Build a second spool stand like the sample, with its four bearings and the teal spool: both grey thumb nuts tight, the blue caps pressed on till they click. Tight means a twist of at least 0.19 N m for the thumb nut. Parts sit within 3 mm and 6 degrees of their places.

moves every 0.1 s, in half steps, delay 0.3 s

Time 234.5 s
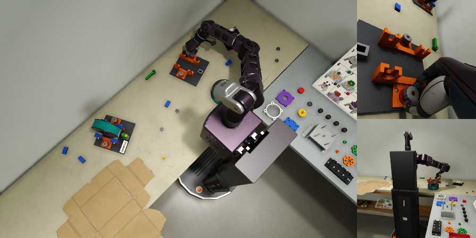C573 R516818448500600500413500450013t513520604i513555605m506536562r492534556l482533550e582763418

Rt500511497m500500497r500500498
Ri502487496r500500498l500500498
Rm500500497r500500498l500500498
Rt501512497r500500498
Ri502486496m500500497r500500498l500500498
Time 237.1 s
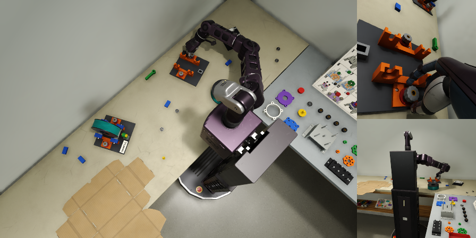C573 R516818448500600500413500450009t498523604i527553605m506537557r492534552l483534546e582763418

hold
R498500499t514510498i495489495
Rt514511497i495488494r500500501
Rt514512496i494488494
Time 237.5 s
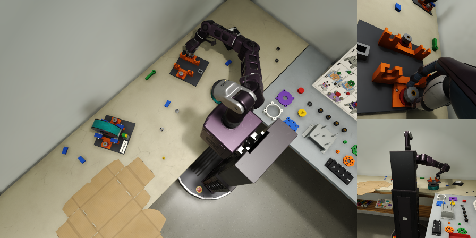C573 R516818448500600500413500450004t501527605i523550605m506537558r492534552l482534547e582763418

Rt514513495i494487494
hold
Rt513515495i496486494
hold
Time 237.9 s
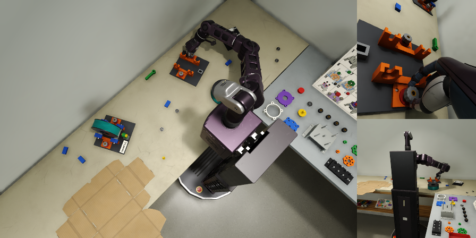C573 R516819448500600500413500450007t504525604i521551605m506537558r492534553l482533547e582763418

Rt508514496i498487495m500500501
Rt507505499i499496498
Rt506495500i499504500
Rt506494500i500506500
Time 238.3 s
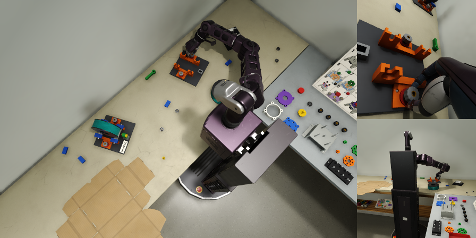C573 R516819448500600500413500450010t507523604i514553605m506537558r492534553l482533547e582763418

hold
hold
hold
hold
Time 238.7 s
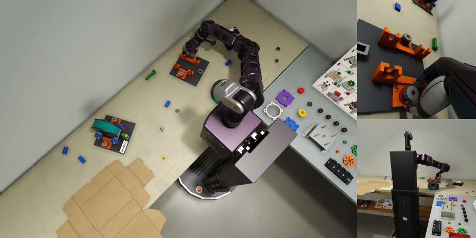C573 R516819448500600500413500450015t512520604i513557605m506537559r492534553l482533547e582763418

Rm500500501l500500501
Rt499501500m500499503r499500502
Rl500500501
R499494497t499500501i499502501l500500502
R499474497503498502500
R502458497510496507500i500501500
R503466495517492514500e535482501
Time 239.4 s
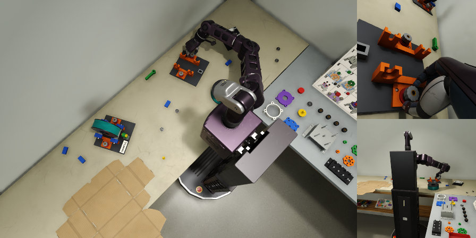C573 R516819448500600500413500450018t513518604i513559605m506537561r492534554l482533548e582763418

R504484493522488517500
R504496493525486521500
R502498494526486522500
R502500494526486522500
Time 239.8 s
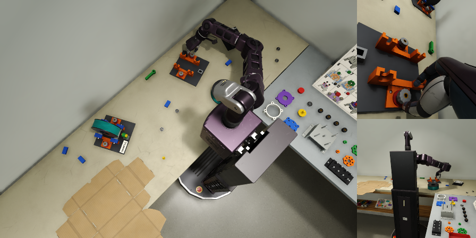C573 R516813448495600507415499448019t512517605i513561605m506536562r491534555l482533550e587760418

R503502495526488522500
R503502495526488522500
R503502495525486521500
R503502495526486519500
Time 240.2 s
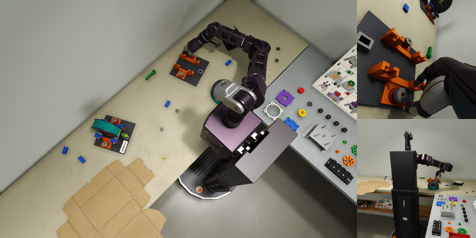C573 R517812448479595523421497439019t512517605i513561605m506536562r491534555l482533550e595760416

R503504495526488519500
R502504497522490517500
R502502497519490515500
R502502497516492513500
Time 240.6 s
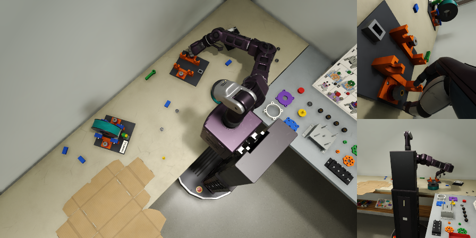C573 R517812448464586536426497432019t512517605i513561605m506536562r491534555l482533550e602761413

R502502497512494510500
R499500497507496507500
hold
R498500499
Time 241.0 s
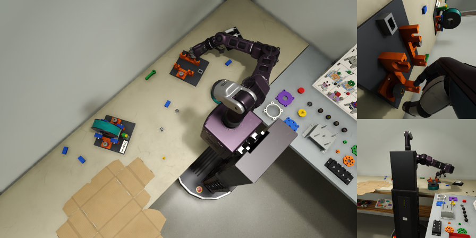C573 R517813448452575545432500427019t512517605i513561605m506536562r491534555l482533550e605762410

hold
hold
hold
R498512496
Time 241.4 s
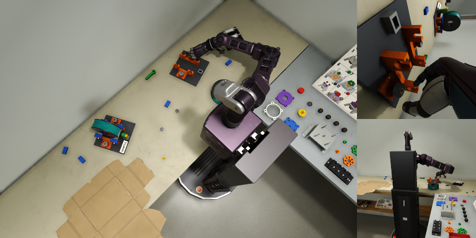C573 R517813448447571547433500425019t512517605i513561605m506536562r491534555l482533550e606763409

R498526496
R499530497e494510498
R499524497
R498512499
hold
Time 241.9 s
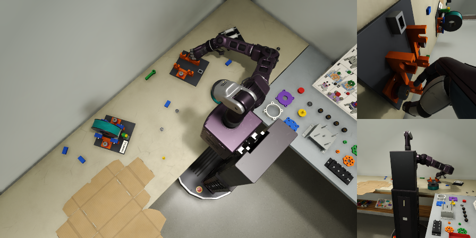C573 R517816448447571547433500425019t512517605i513561605m506536562r491534555l482533550e605764409

hold
hold
hold
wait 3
Rt500507499i500496500
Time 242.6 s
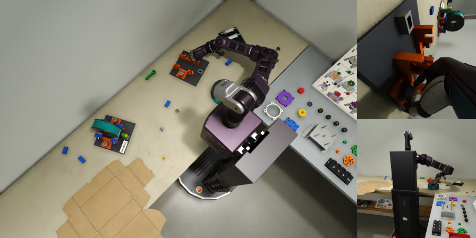C573 R517819448447571547433500425019t512517605i513561605m506536562r491534555l482533550e604765409

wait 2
R498500499t500499500i500496500
R498498499t500499500i500496500
hold
Rt501514497i501489497m500500499r500500499l500500499
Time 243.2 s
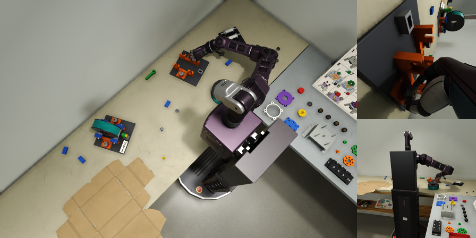C573 R517819448447571547433500425013t512522604i513557605m506536562r491534555l482533550e604765409

Rt503528490i504476490m500500497r500500497l500500498
Rt504537483i506467482
Rt505535483m500500497l501500498
Rt505536482i507466481m500500497r500500498l501501498
Rr500500498
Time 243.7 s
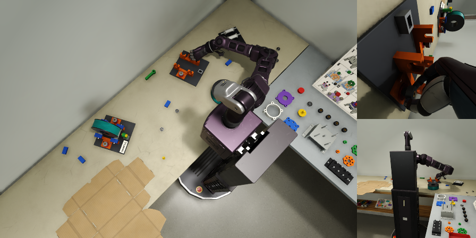C573 R517819448447571547433500425010t512523604i513555605m506536561r491534554l482533549e604765409

Rm500500497r500500498l500500498
hold
Rm500500497r500500498l500500498
R499500497500502500500
R498500496500512500500
R498500496501522498500m500501499r500501498l500501498
R496500495503528499500
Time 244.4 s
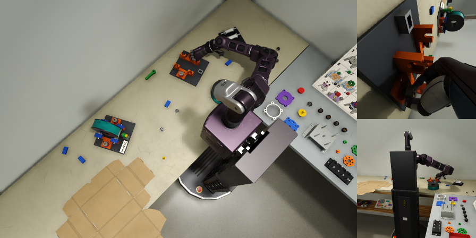C573 R517819448447571547433500425009t512524604i513554605m506537555r492534550l482534545e604766409

R495500497502530501500
R499500494500530500500
R499498494500530500500
R498498492500528500500t508535482m500500499r500501499
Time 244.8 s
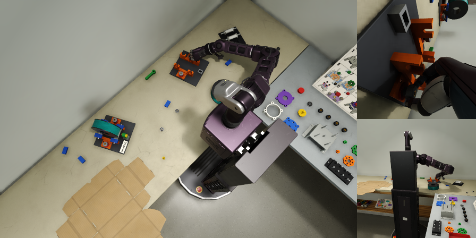C573 R517819448454571554424501435009t511524604i513554605m506537553r492534548l482535543e606764409

R497498491500528500500
R497498491500528500500t509536482i506468483
R497498493500530500500
R501496496501522498500t511538481i506470484r500501500
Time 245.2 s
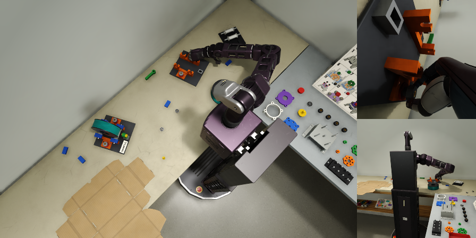C573 R516819448467571563412500453009t509524604i513553604m506538553r492535547l482535543e607760410

hold
hold
hold
R502498494500510500500
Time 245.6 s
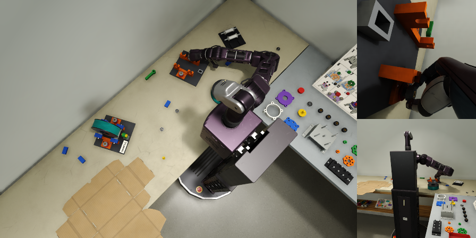C573 R516819448477571567405500468009t510523604i513552604m506537552r492536547l482535543e607768406

R500498493500518500500
R500498493501520498500
R499498494501522498500
R499498494501522498500
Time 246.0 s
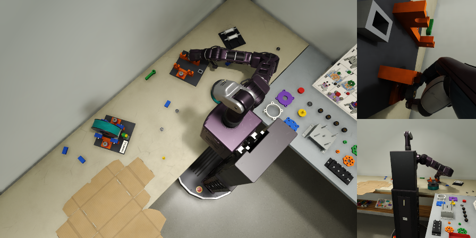C573 R516819448480571568404499471009t510523604i513552604m506537552r492536547l482535543e607769405

R500498493500522500500t511538480
hold
hold
hold
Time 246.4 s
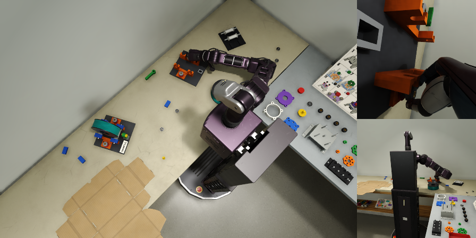C573 R516819448488571570401500483009t509523604i513552604m506537552r492536547l482535543e606777401

R501498496500500500500
Rt512538480i506471484
R501498496
hold
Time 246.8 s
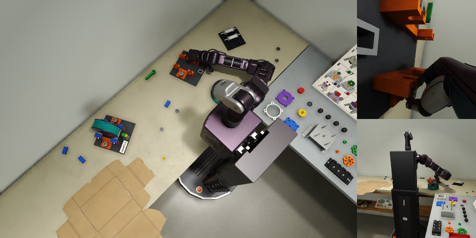C573 R516819448491571570401499488009t509523604i513552604m506537552r492536547l482535543e605779399

R501498496t508525491i503481493
Rt501505499i500497499
Rt500498500i500502500
Rt500497500i500504500
Rt501492499i500507500m500500502r500499501l500500501
Rt503494500i500509501m500499505l501498502
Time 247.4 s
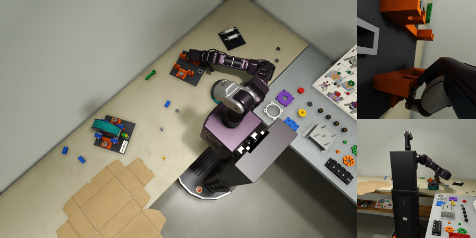C573 R516819448491571570401499488011t509522605i513553605m506537552r492536547l482535543e605779399

Rt503497500i500505501m499499507r500498505l500499504
Rt502501500i500501500m499499506r500499504l500499503
Rm500500505
Rt500502500m500500503r500500502l500500503
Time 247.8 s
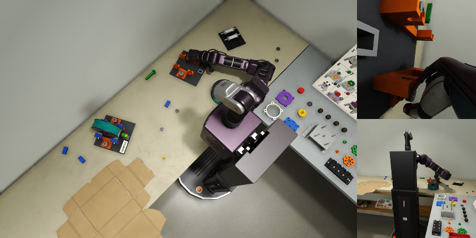C573 R516819448491571570401499488020t510516604i513560605m506537554r492535548l482534543e605779399

hold
Rt500501500m500500501r500500502
hold
Rr500500502l501500501
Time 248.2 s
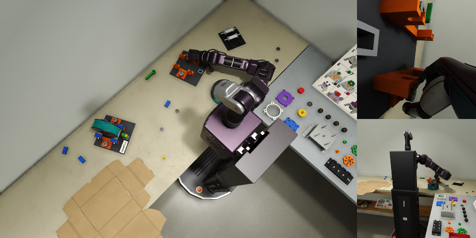C573 R516819448491571570401499488019t512517604i513561605m505536561r492534552l482533547e605779399

R499500497501494498500r500499502
R502500494501484498500r500500502
R503498495501474498500
R502498497500466500500
R501500498498464499500
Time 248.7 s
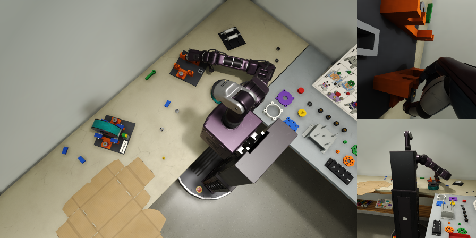C573 R516819448490571570401500487018t512518604i513561605m505536562r492534555l482533549e605778399

R503500499498464499500
R503498499500466500500
R506498502500474500500
R506498502500478500500
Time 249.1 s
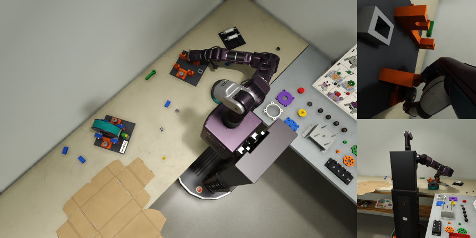C573 R516819447476571567406501466018t512518604i513561605m505536562r492534556l482533550e607768406

R502498501500476500500
R498498499500472500500
R499498497500470500500
R499498497499472502500
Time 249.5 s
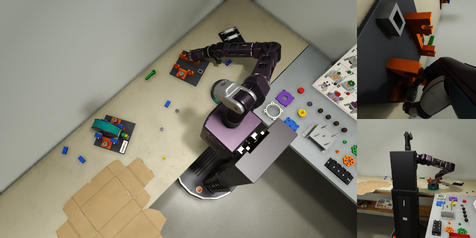C573 R517819448464571561415501448019t512517604i513561605m505536562r492534556l482533550e606756412

R498498499499476502500
R498498499500482500500
R500498500501488498500
hold
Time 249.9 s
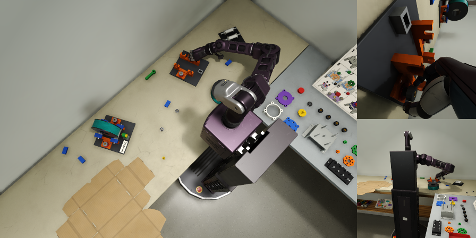C573 R517819448454571553425501434019t512517604i513561605m505536562r492534556l482533550e606760411

hold
Rt500501500i499501500
Rt500505500i499497500
hold
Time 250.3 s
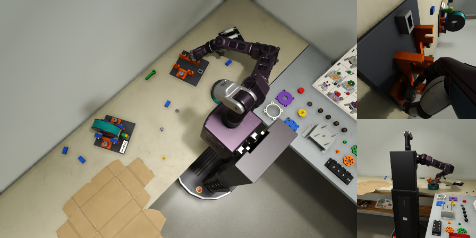C573 R517819448447571547434501425019t512517604i513561605m505536562r492534556l482533550e604762411

hold
Rt500499500i500496500
hold
Ri500496500
Ri500496500
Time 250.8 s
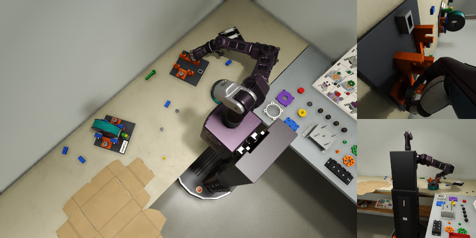C573 R517819448448571547433501425014t512521604i512559605m505536562r492534556l482533550e604762411

Ri500498500
Rt501515496i502487496m500500499r500500499l500500499
Rt503528490i505475489m500500498r500500497l500500498
Rt504531487i506471486m500500497
Rt503531487i506470485m500500497l500500498
Ri506469484m500500497r500500498l500500498
